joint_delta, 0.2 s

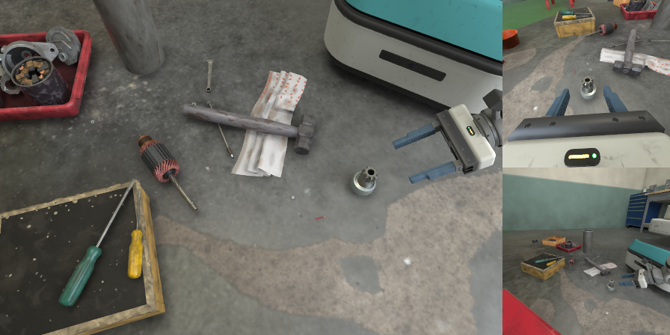R joints -38 86 107 78 -62 15, 469 73 104, 58 -64 -50, -74 -67 0, 65. Torso joints 24. Camera 873 -23 646, -39 -25 -89, -52 86 -1

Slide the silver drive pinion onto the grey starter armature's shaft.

R504502498496500499500
